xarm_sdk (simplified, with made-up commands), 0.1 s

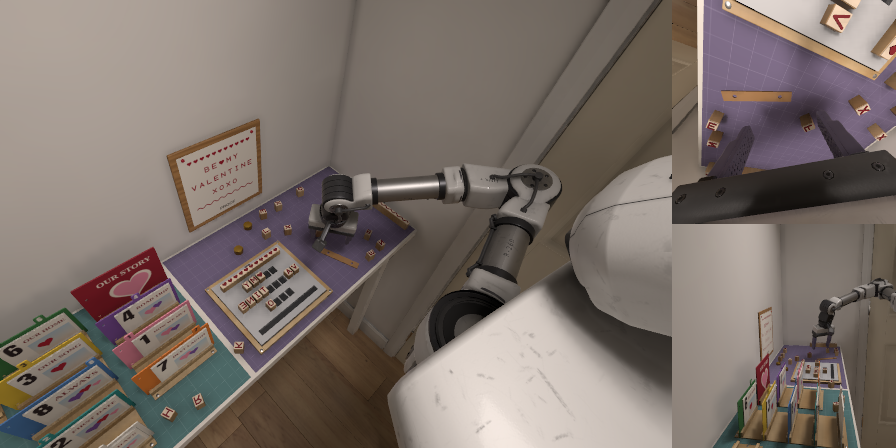R 654 -75 80, 21 -18 -96, 64 77 -1, 79. Base. Camera 218 287 780, 50 -43 -75, -52 -85 14
arm.set_servo_cartesian([654.1, -75.0, 79.8, -179.5, 16.0, 140.5])
arm.set_gripper_position(613)
base.move(0.0, 0.0, 0.0)

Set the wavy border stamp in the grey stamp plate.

arm.set_servo_cartesian([668.0, -138.0, 80.4, -179.6, 11.1, 156.9])
arm.set_gripper_position(678)
base.move(-0.2, -0.1, 0.0)
